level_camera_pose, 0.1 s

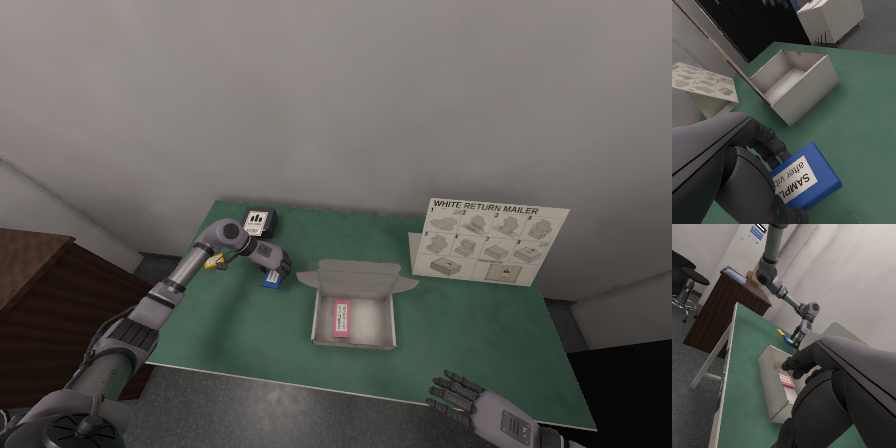R 255 626 -50, -30 94 17, -81 -34 48, 96, tips 15 -12 123, 26 106 124, 5 106 125, -16 106 122, -39 101 104. L -209 718 309, 0 100 0, -98 0 21, 51, tips 15 -13 124, 23 -79 125, 5 -79 125, -14 -79 122, -34 -74 109. Base. Camera 1649, 0 81 58, 100 0 0
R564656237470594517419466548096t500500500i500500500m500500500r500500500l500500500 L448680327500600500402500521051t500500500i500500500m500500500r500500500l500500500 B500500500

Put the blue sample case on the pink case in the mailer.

R564656237471594517419466548096l500501500 L450677315501600499401501515037t501484498i499509499m500506499r500502500
